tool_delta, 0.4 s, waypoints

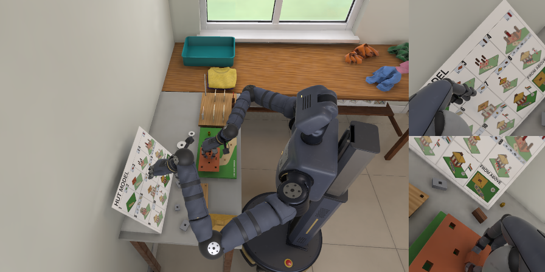R -15 1121 788, 0 100 0, -100 0 8, 5, tips 15 33 124, 15 61 125, 6 45 63, -10 42 56, -22 42 51. L -194 944 572, 0 100 0, 94 0 -33, 96, tips 15 12 123, 21 -106 124, 4 -106 125, -13 -107 122, -28 -104 102. Base. Camera 1187, -3 77 64, 100 4 0

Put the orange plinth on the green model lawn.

R499500502500500500495t501514496i502487495m500500500r500500500l500500500 L500500500 B500500500
